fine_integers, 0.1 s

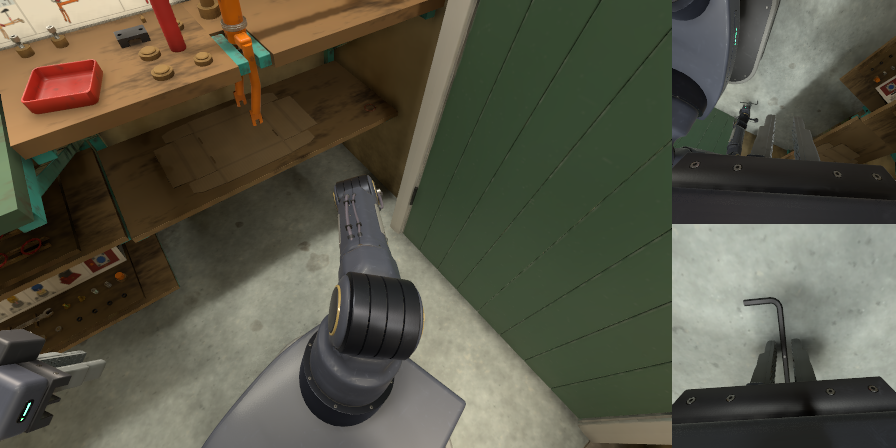R 260 -537 13, 7 2 -100, 26 -97 0, 18. L 298 78 695, 11 -32 -94, 95 32 0, 20. Base. Camera 15 -56 1112, 34 -43 -84, -78 -62 0
26036,-53701,1271,-31064,-4042,-1126,1780,29836,7833,69497,16522,23146,-2918,2033,0,0,0

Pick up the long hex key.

26116,-53709,1276,-31070,-4047,-1136,1776,29841,7818,69517,16520,23140,-2916,2033,-18,16,0
